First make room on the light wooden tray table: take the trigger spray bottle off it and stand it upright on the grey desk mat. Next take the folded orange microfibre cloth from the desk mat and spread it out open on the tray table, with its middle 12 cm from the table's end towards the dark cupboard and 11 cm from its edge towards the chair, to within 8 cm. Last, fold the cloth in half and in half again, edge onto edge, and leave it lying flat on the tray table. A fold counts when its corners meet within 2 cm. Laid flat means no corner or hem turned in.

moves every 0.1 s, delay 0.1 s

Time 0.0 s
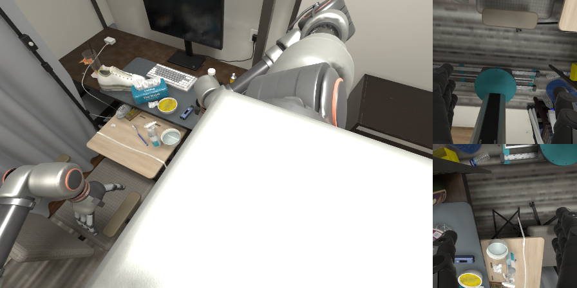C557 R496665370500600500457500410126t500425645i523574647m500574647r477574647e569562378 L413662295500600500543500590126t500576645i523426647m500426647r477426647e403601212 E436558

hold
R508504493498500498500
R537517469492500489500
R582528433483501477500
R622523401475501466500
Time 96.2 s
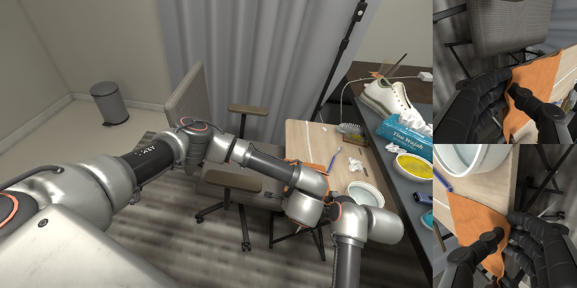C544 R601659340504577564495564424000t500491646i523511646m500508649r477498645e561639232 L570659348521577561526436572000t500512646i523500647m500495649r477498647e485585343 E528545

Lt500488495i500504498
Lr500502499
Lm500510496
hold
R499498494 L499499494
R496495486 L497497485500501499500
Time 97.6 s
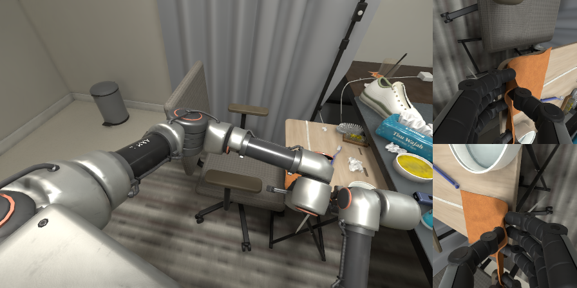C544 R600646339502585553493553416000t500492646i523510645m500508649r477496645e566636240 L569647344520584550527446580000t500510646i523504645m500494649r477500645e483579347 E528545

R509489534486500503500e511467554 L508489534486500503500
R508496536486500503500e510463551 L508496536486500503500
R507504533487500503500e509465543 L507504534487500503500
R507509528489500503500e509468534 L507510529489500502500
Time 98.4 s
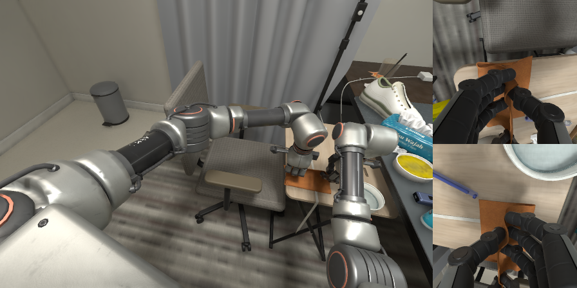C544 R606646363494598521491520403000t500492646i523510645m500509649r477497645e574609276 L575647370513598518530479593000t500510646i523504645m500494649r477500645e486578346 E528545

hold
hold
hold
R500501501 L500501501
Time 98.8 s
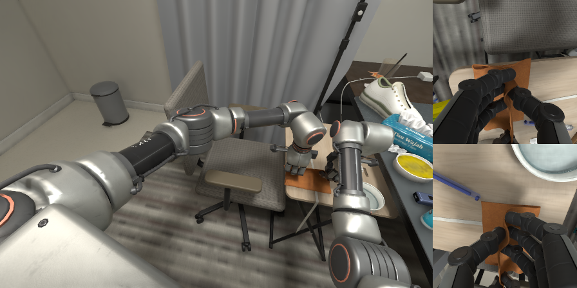C544 R606647365495598520491519402000t500492646i523510645m500509649r477497645e575607278 L575648371512598516531481593000t500510646i523504645m500494649r477500645e487578345 E528545

R502506505501500500500 L501505506
R503511510502501500500 L503510511501500500500
R503513512 L504512512
R503512511501500500500 L503512511501500500500
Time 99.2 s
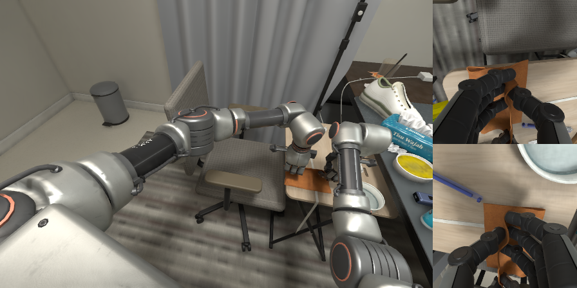C544 R607650367495598521490520403000t500492646i523510645m500509649r477497645e575606279 L576650373512598517531480593000t500510646i523504645m500494649r477500645e489579344 E528545

R502511508 L502511509
R501510505 L501510506501500500500
R501506503t500506496m500492496r500504500 L500507503t500493496i500496500m500506496r500497500
Rt500499498i500501501m500498497r500510501 Lt500499498i500489501m500499497r500492501
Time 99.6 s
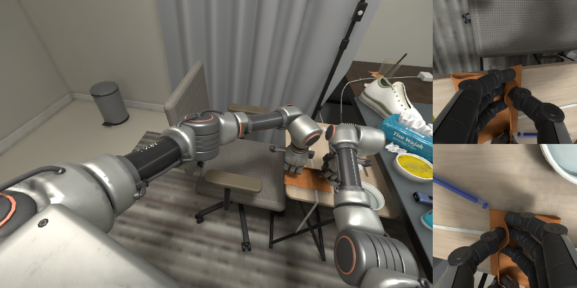C544 R607655371495597522490521403000t500492646i523510645m500509649r477497645e577603281 L577655377512598518531479593000t500510646i523504645m500494649r477500645e492580342 E528545

Rt500494500i500502502m500503498r500514502 Lt500503500i500485502m500495498r500489502
Rt500494500m500503498r500512502 Lt500504500i500487502m500495498r500490502
Rt500494501m500503499r500508501 Lt500505500m500495499
Rt500497500 Lt500503500m500497500r500497500
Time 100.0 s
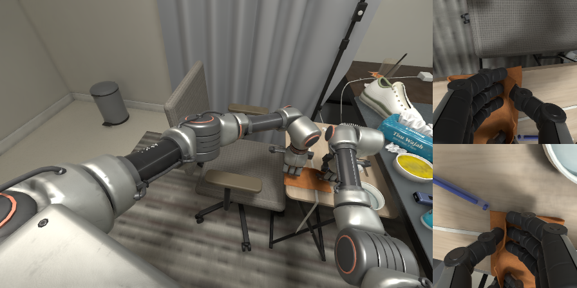C544 R608655371495597522490521403004t500489645i523511647m500510647r477508647e577603281 L577656378512598518531479593003t500511645i523492646m500490647r477491646e492580342 E528545

Lt500501500i500498500m500499500
Rt500499500i500502500m500502500r500502500 Lt500501500i500498500m500499500r500498500
R500500501t500499500m500501500 L500499501t500501500
R500500502t500498500i500503500m500502500r500503500 L501499502t500503500i500497500m500497500r500497500
R500499503t500497500i500503500m500503500r500503500 L502499503t500503500i500496500m500497500r500497500
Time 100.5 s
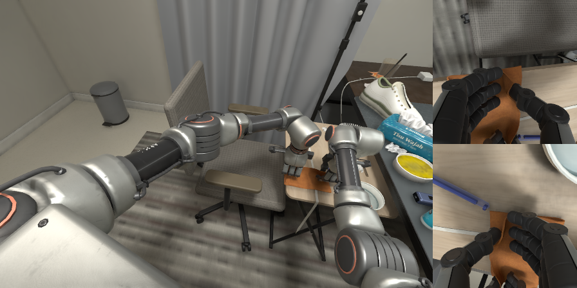C544 R608655371495597522490521403010t500486645i523513647m500513647r477513647e577603281 L577655378512598518531479593009t500514645i523488647m500487646r477487647e492580342 E528545

R500499503i500502500m500502500 L501499503i500497500
R501499503t500495500i500504500m500505500r500504500 L501499503t500505500i500495500m500496500r500496500
R501499503t500498500i500502500m500502500r500502500 L501500503t500503500i500498500m500498500r500497500
R500499504t500494500i500506500m500506500r500506500e498494504 L501500503t500506500i500495500m500495500r500495500
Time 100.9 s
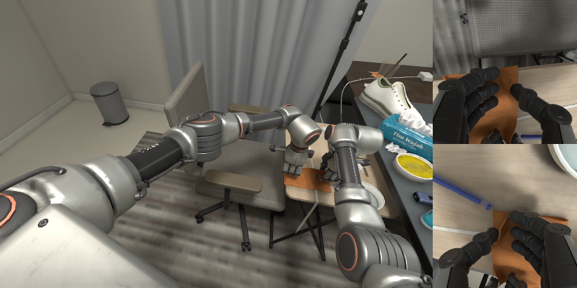C544 R608655372495597522490521403015t500483645i523516647m500516647r477516647e578601282 L577655379512598518530479593015t500517645i523484647m500484646r477484647e494580341 E528545

R500500503t500498500i500502500m500502500r500502500e497494504 L500499503t500503500i500498500m500497500r500497500
R500499503t500493500i500506500m500506500r500506500 L500499503t500506500i500494500m500494500r500494500
R500499503t500495500 L501500503
R500499503 L502500502
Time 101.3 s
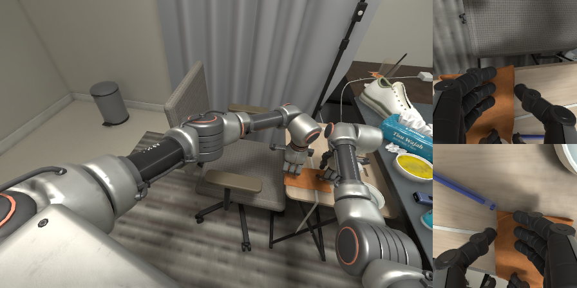C544 R608655374495597522490521403024t500479645i523520647m500520647r477520647e577599283 L577655380512598518531479593025t500522645i523480647m500480646r477480647e495579341 E528545

R500498503t500499500 L501498502m500498500
R500493502t500498500i500502500m500502500r500502500 L500493502t500502500i500498500m500498500r500498500
R500488501 L500487501
R500484499 L500484499r500499500
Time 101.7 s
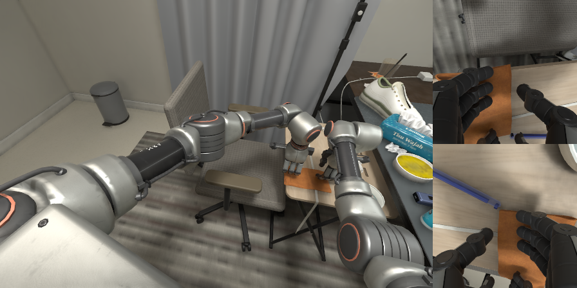C544 R608653375495597522490521403031t500475645i523524647m500524647r477524647e577597284 L578654381512598518531479593032t500525645i523476647m500476646r477476647e495579341 E528545

R499483498501500500500t500498500i500502500m500502500r500502500 L499484498501500500500t500502500i500499500m500498500r500499500
R499483494502500500500 L498483494502500499500i500499500m500499500
R498482490503500499500 L498481490503500499500t500501500
R497480486505500499500 L497479486504500499500
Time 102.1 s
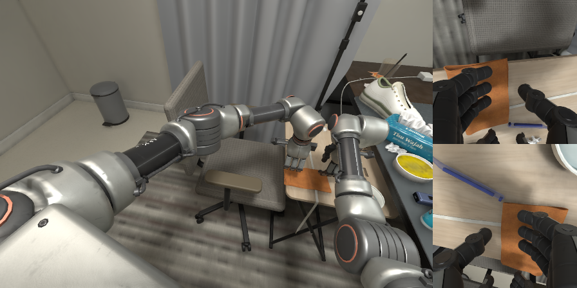C544 R608646374495597524490523403035t500473645i523526647m500526647r477526647e576599283 L578646380513597520530477592035t500527645i523475647m500474647r477475647e492576344 E528545

R496479484505500499500 L497478484505500499500
R496482485504500499500 L496482486504500499500
R497487490503500499500e497511491 L497487490503500500500
R499494495e503507494 L499494495
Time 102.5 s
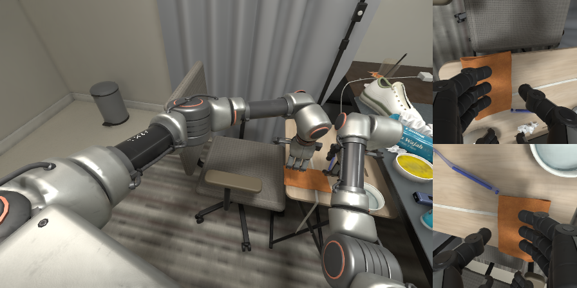C544 R606637368497595531491530405036t500472645i523526647m500526647r477526647e571607279 L576638374515595527530470591036t500528645i523474647m500474647r477474647e486572348 E528545

L500499499500500500500
hold
L500500500
hold
